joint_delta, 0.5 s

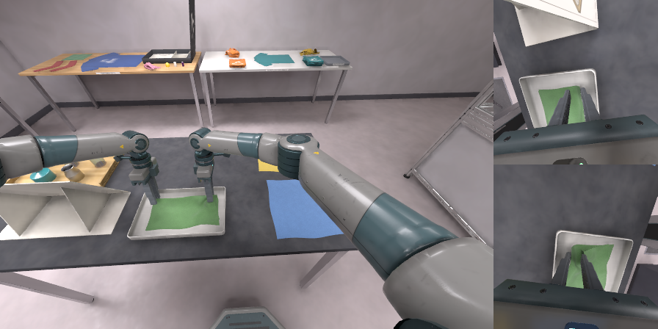R joints 75 -7 -94 56 -88 86 -28, 588 129 31, -26 0 -97, -97 -1 26, 26. L joints 86 46 -113 84 -81 76 -54, 585 360 31, -26 0 -97, 97 1 -26, 26. Torso joints 800. Base. Camera 138 -1 676, 70 -4 -72, -5 -100 0

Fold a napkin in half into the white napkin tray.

R555557504651473493595500 L564536504605462488576500 T503 B500500500
